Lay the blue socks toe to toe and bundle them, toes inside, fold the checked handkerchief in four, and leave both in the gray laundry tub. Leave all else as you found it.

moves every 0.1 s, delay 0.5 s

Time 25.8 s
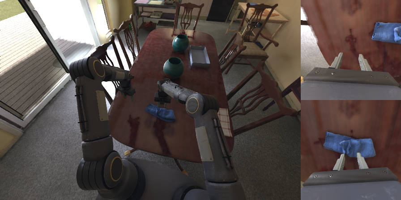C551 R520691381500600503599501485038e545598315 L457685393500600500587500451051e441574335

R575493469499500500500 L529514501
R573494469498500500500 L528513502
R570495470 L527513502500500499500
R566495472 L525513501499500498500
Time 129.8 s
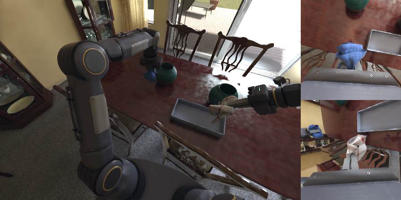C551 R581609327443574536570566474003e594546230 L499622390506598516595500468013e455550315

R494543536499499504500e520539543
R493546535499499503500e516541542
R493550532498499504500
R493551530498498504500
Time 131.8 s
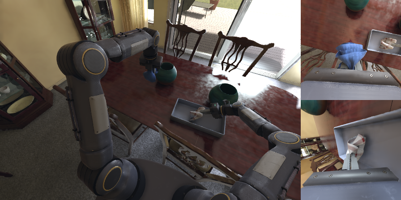C551 R589694370431565532559576474003e619618283 L499622390506598516595500468013e454550314

R524518488492500482500
R524517488492500483500
R522513489494500486500
R519510490495500489529
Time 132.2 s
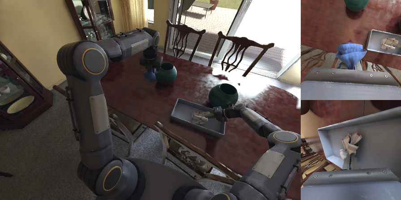C551 R600703365443578526571563468003e619617283 L499622390506598516595500468013e454550314

R512504493497500494500
R506501496
R503498498500500499500
R501498498
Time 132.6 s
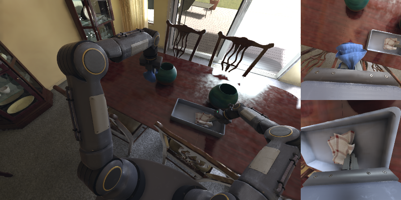C551 R610710360463592516584540463003e616613287 L499622390506599516595500468013e454550314

R501496499
R501494498
R501486499499500498500
R500477499498500496500
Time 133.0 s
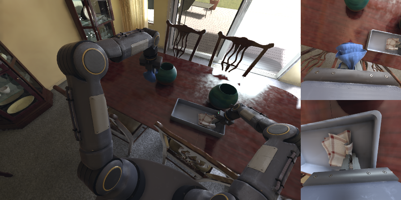C551 R615712358470594513586533461015e615612288 L499622390506598516595500468013e454550314

R500463499497500493500
R501455498496500491500
R501457499496500491500
R500467498497500493500
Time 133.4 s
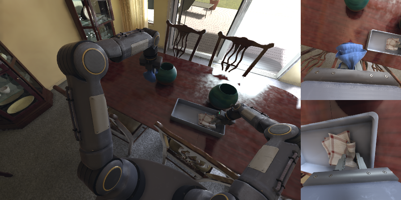C551 R616710358471595513586532461032e615611288 L499622390506598516595500468013e454550314

R500482498
R500492499499500499500
hold
hold
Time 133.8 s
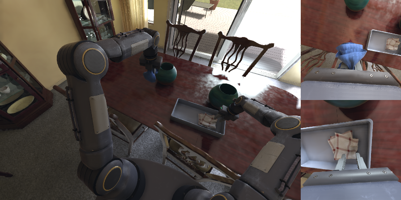C551 R616696358481598509589521460032e612598288 L499622390506598516595500468013e454550314

hold
hold
hold
hold
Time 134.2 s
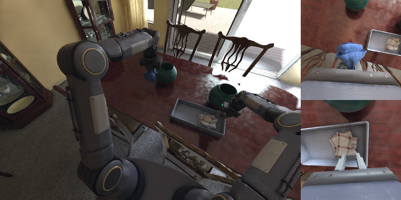C551 R617689358485599507590516459032e609591288 L499622390506598516595500468013e454550314

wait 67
R493508514500500496504
R487517530500500491500
R481528546500500487500
R480533552500501485500
R483535541500501488500
R490531522501500493500
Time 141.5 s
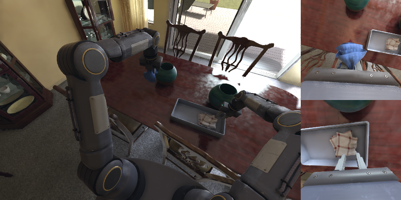C551 R617689358485599507590516459032e609591288 L499622390506598516595500468013e454550314

R497528508501500497500
R499525502501500499493
R500518499
R500509499500500500490
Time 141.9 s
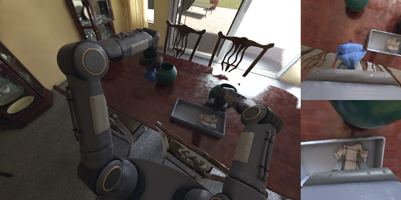C551 R609701376503600506591500459036e596603303 L499622390506598516595500468013e455550314

R500502499
R500500499500500500493
R501500498
R503500497501500500493
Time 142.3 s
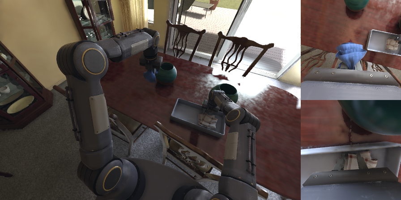C551 R608713380506600506591497459033e590616308 L499622390506598516595500468013e454550314

R505499496
R506499496500500500494
R506500496500500500494
R505500496
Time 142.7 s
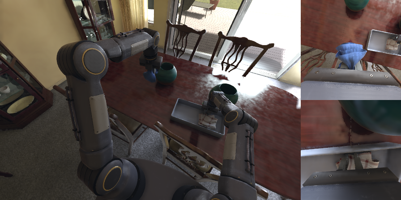C551 R608714380506600506591497459019e589618309 L499622390506598516595500468013e455550314

R504499497
R502499498
hold
hold
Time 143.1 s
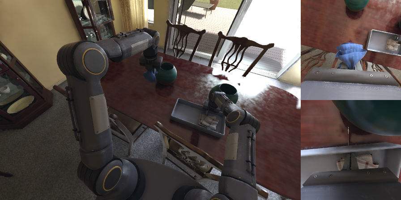C551 R610714379506600507591497459002e591618308 L499622390506598516595500468013e454550314

hold
R499498499
R498495498499500501500
R496491498499500503500
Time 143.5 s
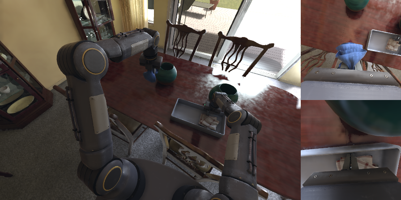C551 R611714379506600507591497459002e592618308 L499622390506598516595500468013e454550314

R495490498499500503500
R496491498499500503500
R497494499
hold
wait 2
